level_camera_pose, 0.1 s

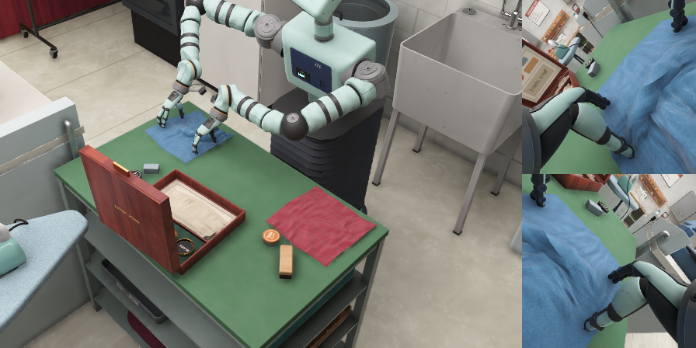R -284 1288 1713, -1 100 -1, -73 -2 -68, 78, tips 13 -5 105, 17 85 105, 3 86 105. L -151 1288 1571, -1 100 -1, 73 1 68, 78, tips 13 6 105, 18 -85 106, 4 -85 105. Base. Camera 2100, 3 67 74, 100 -4 0
R429822678499600499427498432078t500500500i500500500m500500500 L462822643499600499573501568078t500500500i500500500m500500500 B500500500

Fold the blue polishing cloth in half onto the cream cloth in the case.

R429823678499600499427499432080t500498500 L462823643500600499573501568078i500499499
